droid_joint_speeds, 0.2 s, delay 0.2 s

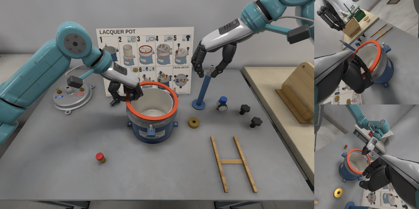R joints 86 40 -49 99 98 -88 -23, 502 -143 1033, 0 0 -100, 18 98 0, 18, tips 15 30 124, 21 63 125, 4 63 125. L joints 71 31 -48 103 79 -88 -20, 492 96 928, -1 9 -100, -18 98 9, 0, tips 19 -35 107, 19 -56 108, 6 -45 63. Torso joints 234. Base. Head 0 50. Camera 176 0 1283, 64 0 -77, 0 -100 0

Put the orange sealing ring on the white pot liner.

[0.00, 0.00, 0.00, 0.00, 0.00, 0.00, 0.00, 0.82, 0.000, 0.000, 0.000, 0.000, 0.000, 0.000, 0.000, 0.000, 0.000, -0.07, 0.03, -0.01, 0.00, -0.03, 0.05, -0.05, 1.00, 0.000, 0.000, 0.000, 0.000, 0.000, 0.000, 0.000, 0.000, 0.000, 0.000, 0.000, 0.000, 0.00, 0.00, 0.00]
